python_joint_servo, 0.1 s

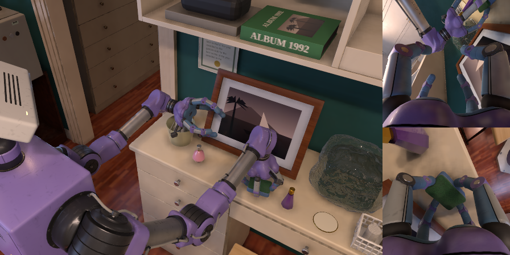R joints 44 6 62 45 -125 -65, 739 -336 888, 10 -6 -99, -26 96 -9, 79, tips 0 -49 179, 39 0 181, 0 49 180, -39 0 181. L joints 41 -10 63 106 -95 -45, 728 -106 1116, 12 -99 -3, -2 3 -100, 100, tips 0 60 179, 59 0 179, 0 -59 179, -59 0 179. Camera -156 -621 1937, 63 45 -64, 59 -81 1
right.servo_j([0.767, 0.104, 1.089, 0.783, -2.180, -1.142])
right.gripper.move(0.079)
right.move_thumb(0.000, -0.049, 0.179)
right.move_index(0.039, 0.000, 0.181)
right.move_middle(0.000, 0.049, 0.180)
right.move_ring(-0.039, 0.000, 0.181)
left.servo_j([0.708, -0.171, 1.105, 1.856, -1.661, -0.793])
left.gripper.move(0.100)
left.move_thumb(0.000, 0.060, 0.179)
left.move_index(0.059, 0.000, 0.179)
left.move_middle(0.000, -0.059, 0.179)
left.move_ring(-0.059, 0.000, 0.179)

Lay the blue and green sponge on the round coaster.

right.servo_j([0.769, 0.105, 1.104, 0.799, -2.207, -1.125])
right.gripper.move(0.065)
right.move_thumb(0.000, -0.047, 0.179)
right.move_index(0.030, 0.000, 0.179)
right.move_middle(0.000, 0.045, 0.179)
right.move_ring(-0.031, 0.000, 0.179)
left.move_index(0.060, 0.000, 0.179)
left.move_middle(0.000, -0.060, 0.179)
left.move_ring(-0.060, 0.000, 0.179)
